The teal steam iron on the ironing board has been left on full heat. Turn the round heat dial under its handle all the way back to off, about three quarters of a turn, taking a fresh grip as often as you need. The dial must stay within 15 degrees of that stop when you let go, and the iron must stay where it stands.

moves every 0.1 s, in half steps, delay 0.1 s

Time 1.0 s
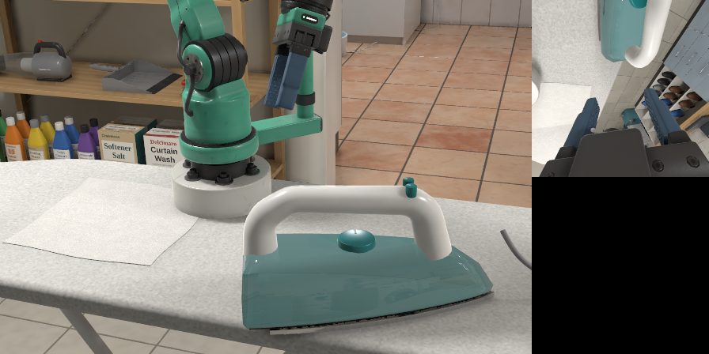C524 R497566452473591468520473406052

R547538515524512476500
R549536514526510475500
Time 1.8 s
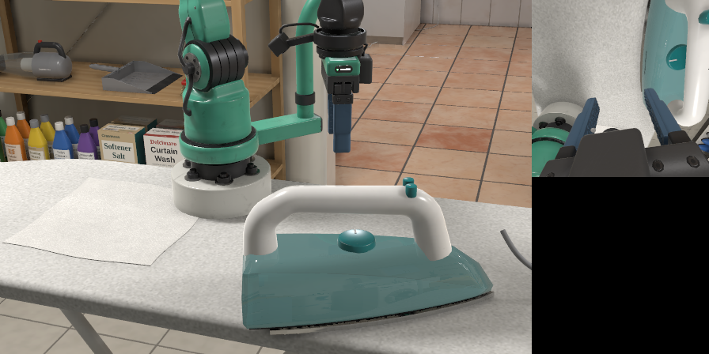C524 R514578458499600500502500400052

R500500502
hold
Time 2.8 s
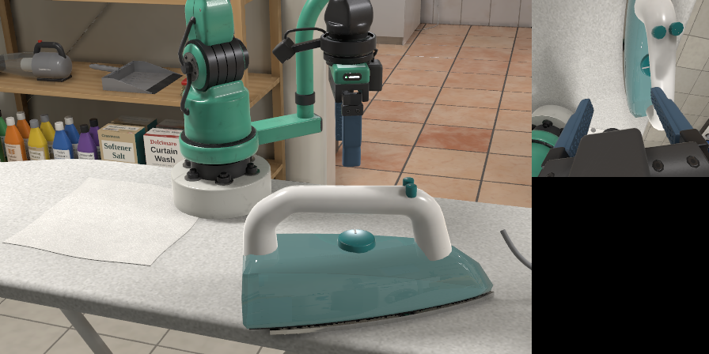C524 R515577445500600500502500400066

R507514442
R505530455500504500500
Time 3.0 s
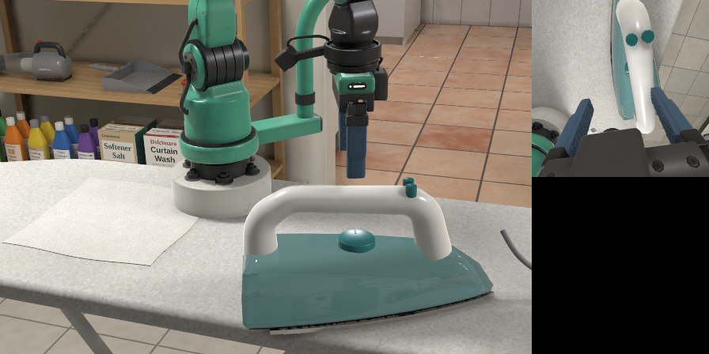C524 R515578438500600500502500400066

R503546469500512500490
R502554486498518500500
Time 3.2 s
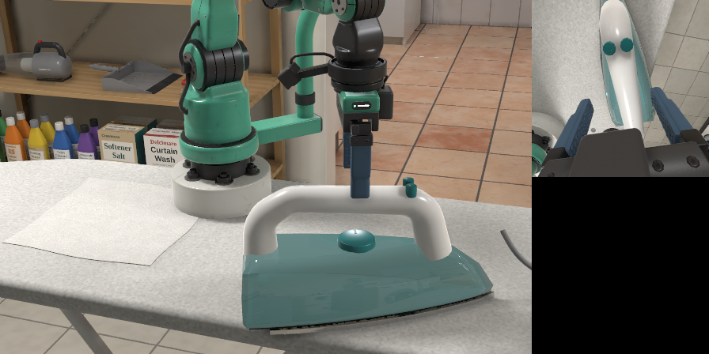C524 R516582434500600501499501400066

R501558496498524500486
R500552500500526500500
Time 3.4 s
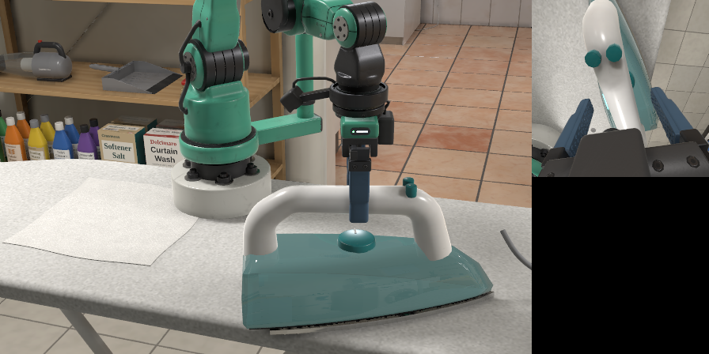C524 R516588432500600500492500400066

R500544500500522500488
R500534500500516500500
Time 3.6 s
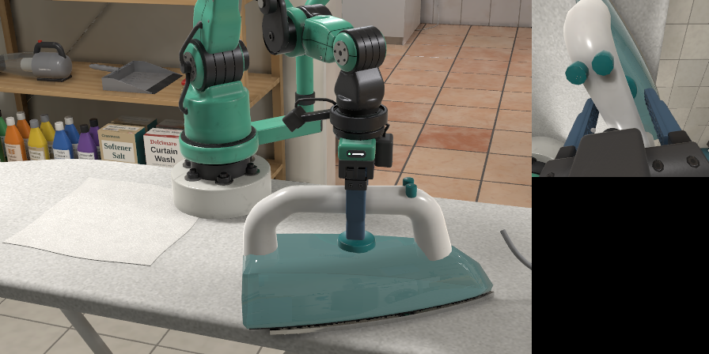C524 R516593432500600500482500402049

R500522500500512500500
R500510500
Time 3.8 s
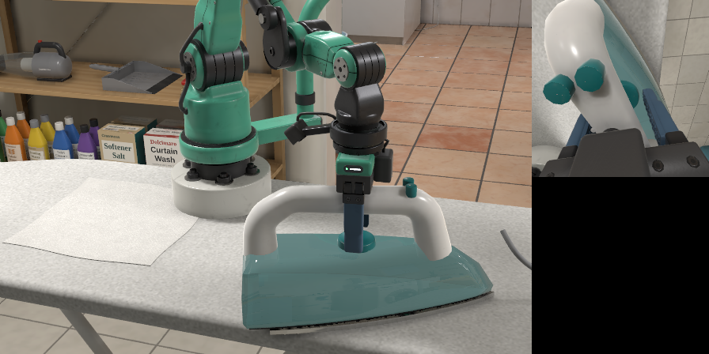C524 R516597432500600500477500403049

R500504500
hold
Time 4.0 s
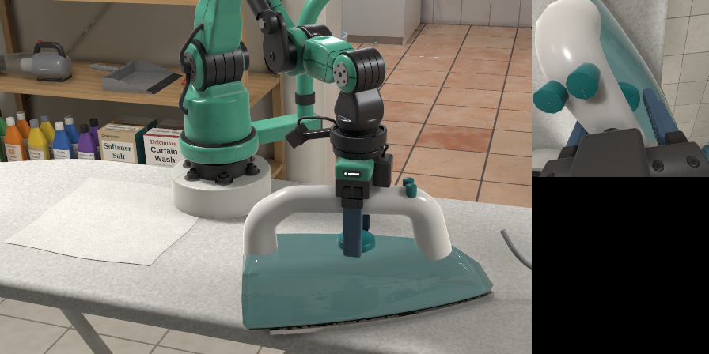C524 R516597432500600500475500403049

hold
R500500500500500500487
hold
R502500498
hold
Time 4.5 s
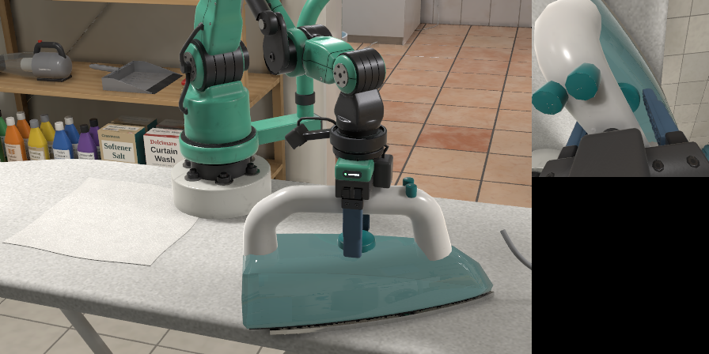C524 R516598432500600500475500403049

R500500500500496500500
R500500500500476500500
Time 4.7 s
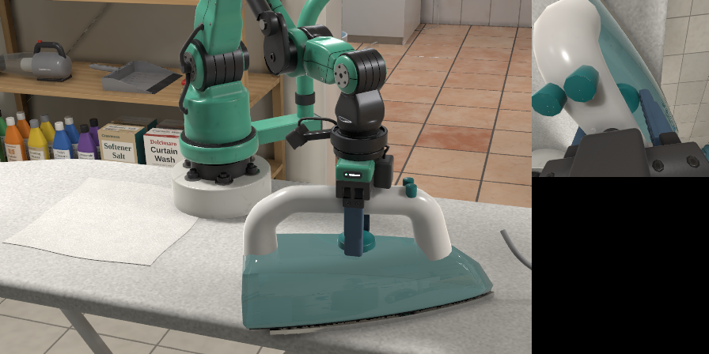C524 R516598432500600500475500403041

R500500500500454500492
R500500500500444500500
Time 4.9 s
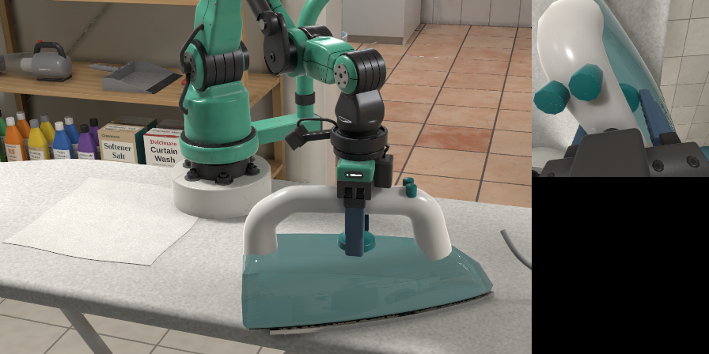C524 R516598432500600500483500402041

R500500500500446500500
R500500500500456500500
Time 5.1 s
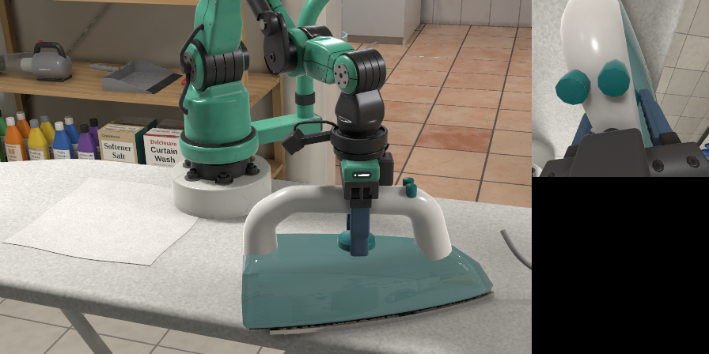C524 R516598432500600500503500400041

R500500500500470500510
R500500500500484500506
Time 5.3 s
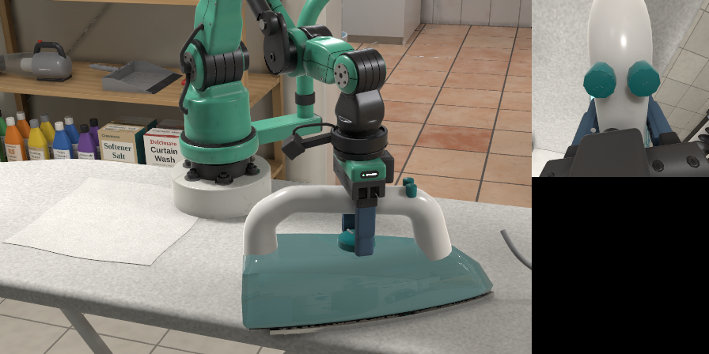C524 R516598432500600500520500402041

R500500500500494500500
R500500500500498500500
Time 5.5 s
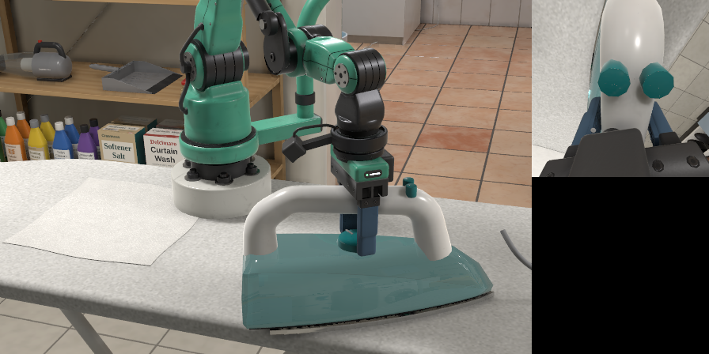C524 R516598432500600500527500404044

R500500500500502500500
R500500500500522500500
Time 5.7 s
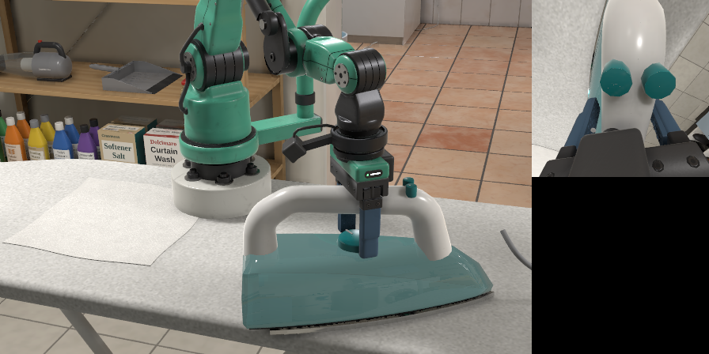C524 R516598432500600500528500404047

R500500500500546500500
R500500500500556500500
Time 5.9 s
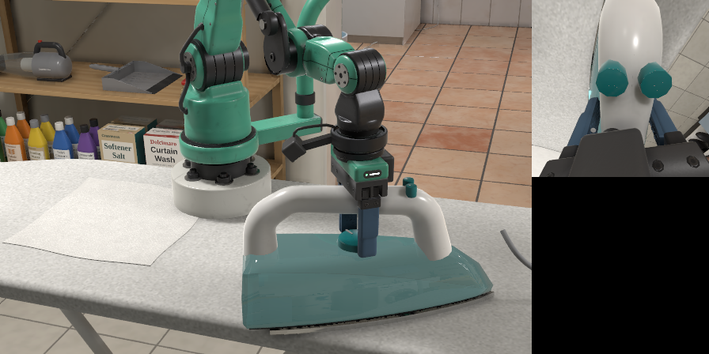C524 R516598432500600500522500402047

R500500500500554500500
R500500500500544500500
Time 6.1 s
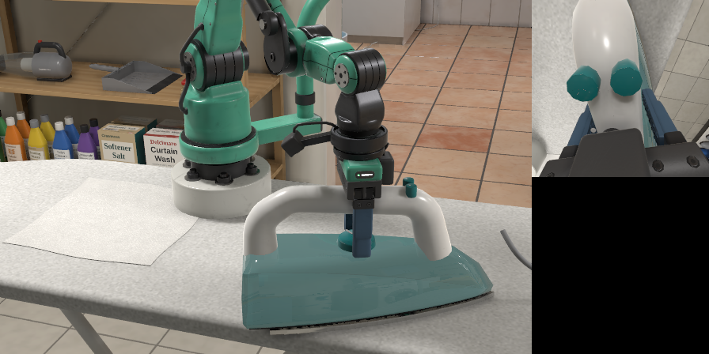C524 R516598432500600500500500400047

R500500500500532500489
R500500500500516500500
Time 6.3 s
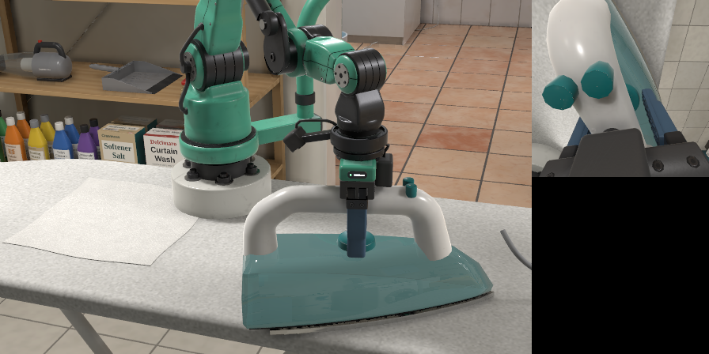C524 R516598432500600500483500401047

R500500500500506500500
hold
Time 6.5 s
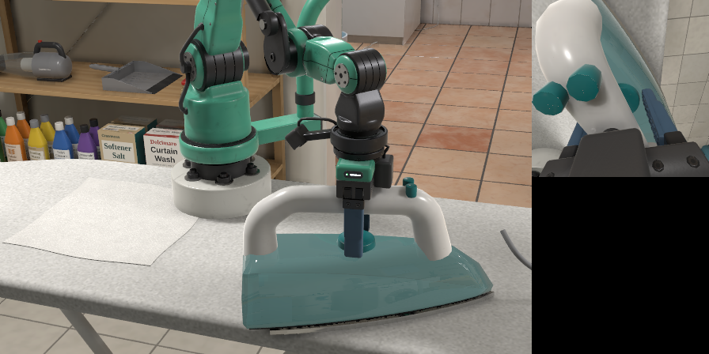C524 R516598432500600500476500403047

R500500500500498498500
R500500500500476500500
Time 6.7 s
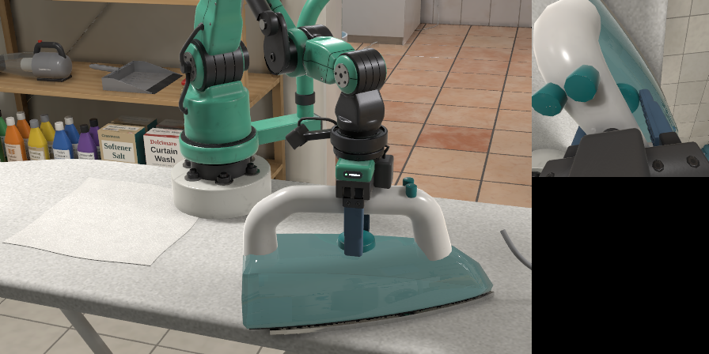C524 R516598432500600500475500403041

R500500500500454500500
R500500500500444500492
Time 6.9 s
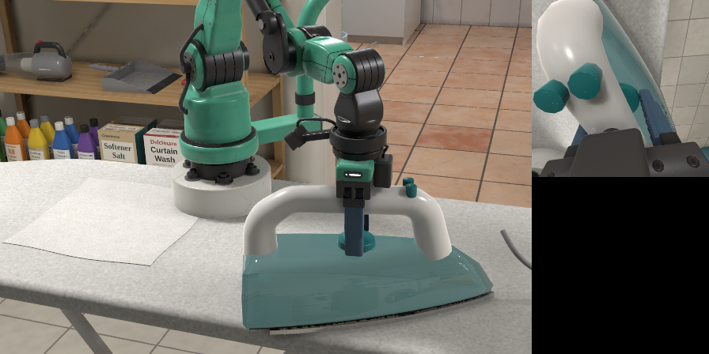C524 R516598432500600500482500402041

R500500500500444500500
R500500500500456500500
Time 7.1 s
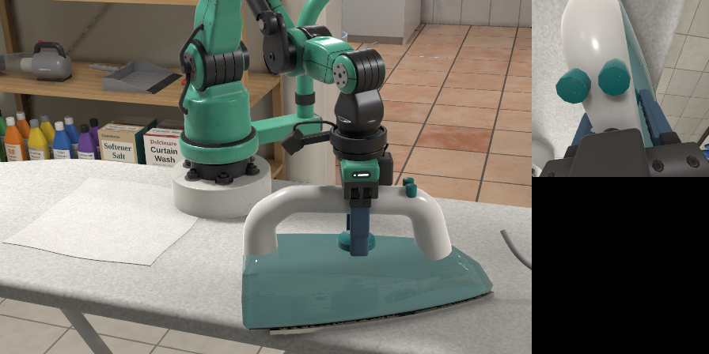C524 R516598432500600500503500400041

R500500500500470500510
R500500500500484500506
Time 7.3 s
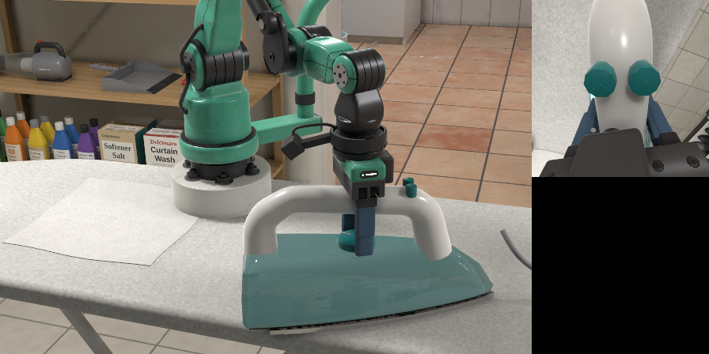C524 R516598432500600500521500402041

hold
R500500500500498500500
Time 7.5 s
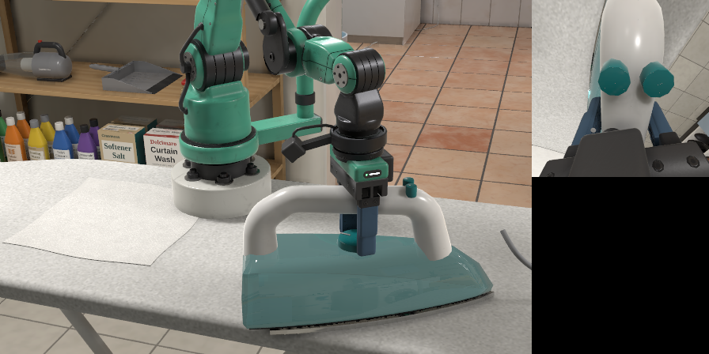C524 R516598432500600500527500404041

R500500500500502500500
R500500500500524500500
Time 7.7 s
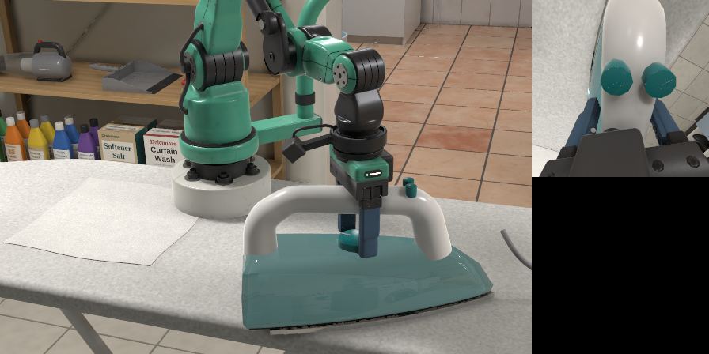C524 R516598432500600500528500404047

R500500500500546500500
R500500500500556500500
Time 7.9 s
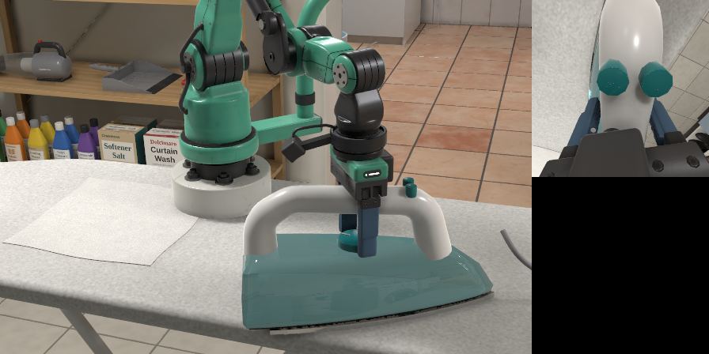C524 R516598432500600500522500402047

R500500500500556500500
R500500500500544500500
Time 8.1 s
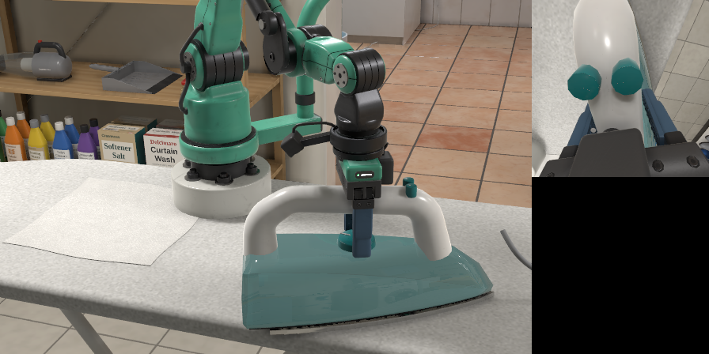C524 R516598432500600500501500400047

R500500500500530500488
R500500500500516500500
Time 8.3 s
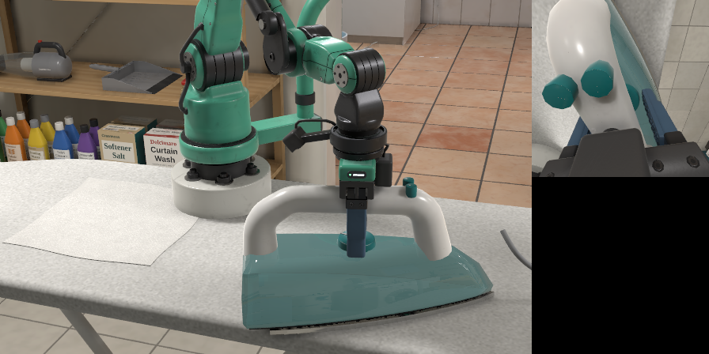C524 R516598432500600500483500401047

R500500500500506500500
R500500500500502500500
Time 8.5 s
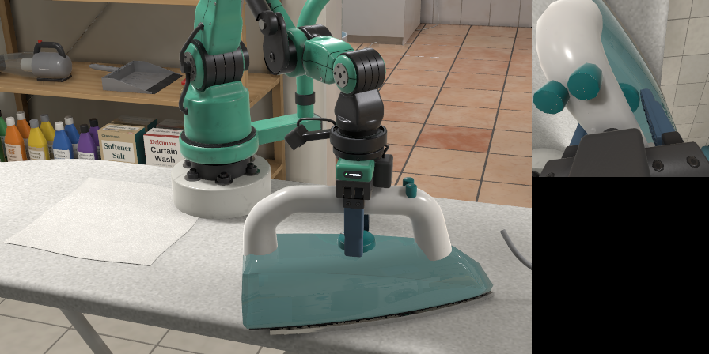C524 R516598432500600500476500403041

R500500500500498500500
R500500500500478500492
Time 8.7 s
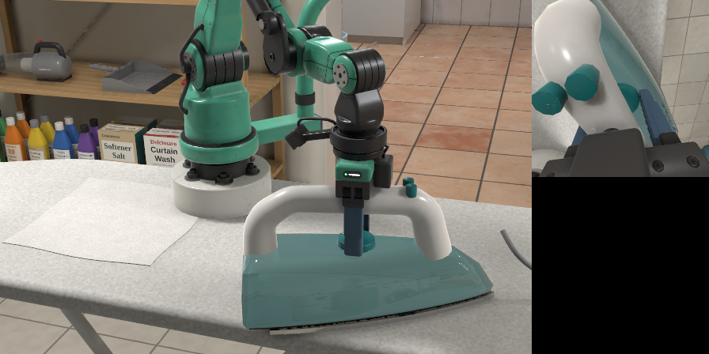C524 R516598432500600500476500403041

R500500500500454500500
R500500500500444500500
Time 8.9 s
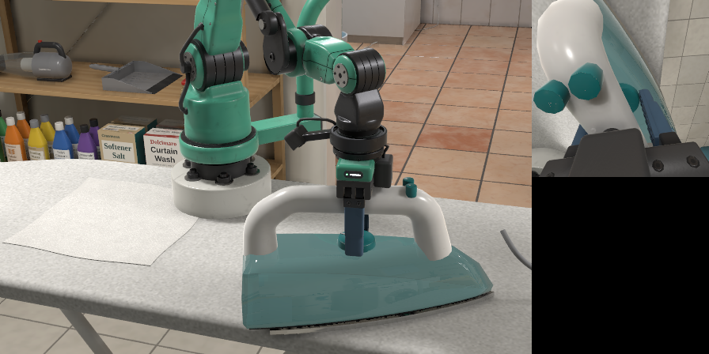C524 R516598432500600500482500402041

R500500500500446500500
R500500500500456500500
